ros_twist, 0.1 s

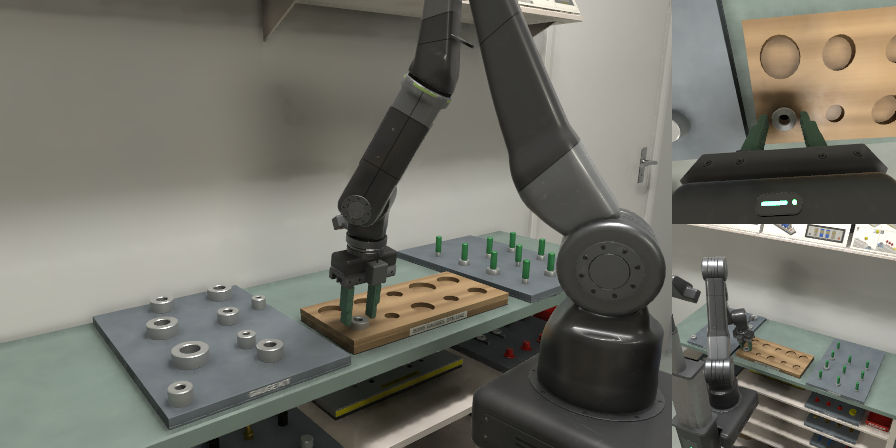R 441 80 49, 14 -2 -99, -9 -100 0, 45. Base. Camera -213 694 420, 74 -64 -23, -65 -76 0

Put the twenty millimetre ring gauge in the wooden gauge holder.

twist: {linear: {x: 0.005, y: 0.052, z: 0.097}, angular: {x: 0.00, y: 0.00, z: 0.00}}
gripper: {position: 0.057}
cmd_vel: {linear: {x: 0.000, y: 0.000}, angular: {z: 0.00}}
